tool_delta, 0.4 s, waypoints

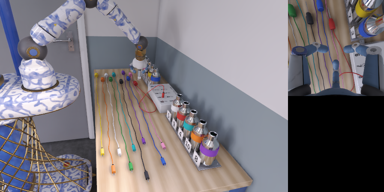R -7 434 1106, -2 89 45, 89 22 -41, 44, tips 0 -30 133, 26 15 133, -26 15 132. Base. Camera 559, 3 47 88, 100 -6 0

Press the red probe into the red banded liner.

R530471542515501546500t500500500i499500500m500500500 B500500500
